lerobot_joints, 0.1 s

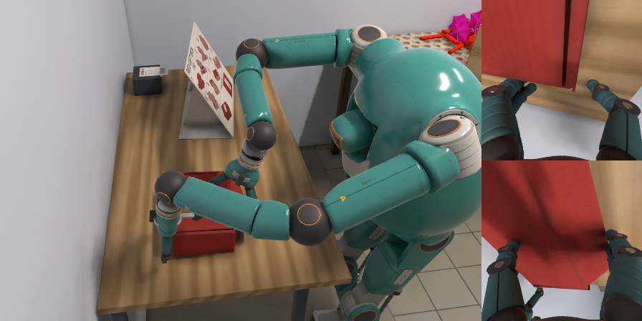R joints 97 31 -87 102 61 -77 -61, 478 18 72, 40 1 -92, -85 37 -36, 126, tips 0 -77 145, 12 74 147, -12 76 146. L joints 78 31 -48 54 70 -77 -58, 648 111 56, 17 -23 -96, 2 97 -23, 80, tips 0 49 146, 12 -48 147, -12 -48 147. Torso joints 467. Base. Camera 560 887 915, -11 -78 -62, -99 14 0
{"right_j1.pos": 96.7, "right_j2.pos": 31.4, "right_j3.pos": -87.3, "right_j4.pos": 102.5, "right_j5.pos": 60.9, "right_j6.pos": -76.8, "right_j7.pos": -60.7, "right_grip.pos": 100, "right_thumb_x.pos": 0.0, "right_thumb_y.pos": -76.8, "right_thumb_z.pos": 144.7, "right_index_x.pos": 11.5, "right_index_y.pos": 73.7, "right_index_z.pos": 146.6, "right_middle_x.pos": -11.5, "right_middle_y.pos": 76.5, "right_middle_z.pos": 145.7, "left_j1.pos": 78.0, "left_j2.pos": 30.9, "left_j3.pos": -48.5, "left_j4.pos": 54.1, "left_j5.pos": 70.4, "left_j6.pos": -77.3, "left_j7.pos": -57.9, "left_grip.pos": 63, "left_thumb_x.pos": 0.0, "left_thumb_y.pos": 48.9, "left_thumb_z.pos": 145.5, "left_index_x.pos": 11.5, "left_index_y.pos": -48.0, "left_index_z.pos": 146.7, "left_middle_x.pos": -11.5, "left_middle_y.pos": -48.1, "left_middle_z.pos": 146.8, "t1.pos": 467.1, "forward.pos": 0.0, "left.pos": 0.0, "turn_left.pos": 0.0}

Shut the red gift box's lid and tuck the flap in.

{"right_j1.pos": 97.7, "right_j2.pos": 29.9, "right_j3.pos": -88.8, "right_j4.pos": 102.8, "right_j5.pos": 60.6, "right_j6.pos": -76.8, "right_j7.pos": -65.4, "right_grip.pos": 100, "right_thumb_x.pos": 0.0, "right_thumb_y.pos": -73.8, "right_thumb_z.pos": 145.7, "right_index_x.pos": 11.5, "right_index_y.pos": 74.3, "right_index_z.pos": 146.8, "right_middle_x.pos": -11.5, "right_middle_y.pos": 72.2, "right_middle_z.pos": 148.0, "left_j1.pos": 78.0, "left_j2.pos": 30.9, "left_j3.pos": -48.5, "left_j4.pos": 54.1, "left_j5.pos": 70.4, "left_j6.pos": -77.3, "left_j7.pos": -57.9, "left_grip.pos": 64, "left_thumb_x.pos": 0.0, "left_thumb_y.pos": 49.2, "left_thumb_z.pos": 146.0, "left_index_x.pos": 11.5, "left_index_y.pos": -47.8, "left_index_z.pos": 147.3, "left_middle_x.pos": -11.5, "left_middle_y.pos": -48.4, "left_middle_z.pos": 146.8, "t1.pos": 467.0, "forward.pos": 0.0, "left.pos": 0.1, "turn_left.pos": 0.0}
